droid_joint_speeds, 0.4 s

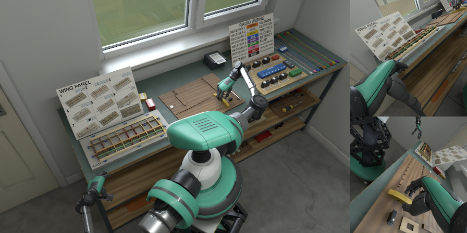R joints 125 110 -109 62 117 -106 -107, 225 -651 907, 0 5 -100, 39 92 5, 25, tips 15 27 125, 23 67 126, 6 67 125, -10 40 66, -21 39 60. L joints 56 86 -66 118 125 -36 -43, 423 205 873, -4 -36 -93, -62 74 -26, 96, tips 15 12 123, 21 -106 124, 4 -106 125, -13 -107 122, -28 -104 102. Torso joints 221. Base. Camera -156 567 2106, 34 -57 -75, -84 -55 4

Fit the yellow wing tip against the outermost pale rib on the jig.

[-0.01, 0.00, -0.04, -0.01, 0.01, 0.02, -0.03, 0.74, 0.000, 0.000, 0.000, 0.000, 0.000, 0.000, 0.000, 0.000, 0.000, 0.000, 0.000, 0.000, 0.000, 0.000, 0.000, 0.00, 0.00, 0.00, 0.00, 0.00, 0.00, 0.00, 0.00, 0.000, 0.000, 0.000, 0.000, 0.000, 0.000, 0.000, 0.000, 0.000, 0.000, 0.000, 0.000, 0.000, 0.000, 0.000, 0.000, 0.000, 0.000, 0.000]
